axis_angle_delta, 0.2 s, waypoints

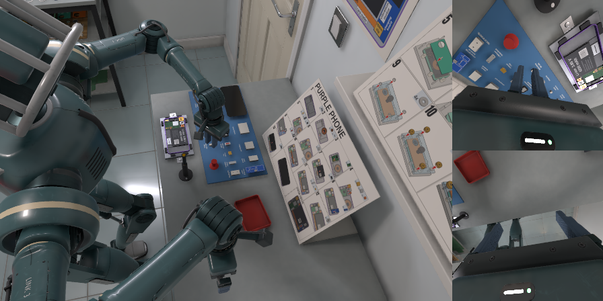R 358 -320 282, 0 0 -100, 0 -100 0, 110. L 439 137 65, 0 0 -100, -62 79 0, 17. Base. Camera 302 -531 1004, 16 55 -82, 97 -22 4

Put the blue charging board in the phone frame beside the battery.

right position: 0.0 0.0 0.0
left position: 4.3 -3.4 0.0; rotation: -0.01 -0.03 1.00 16.5
base: 0.0 0.0 0.0
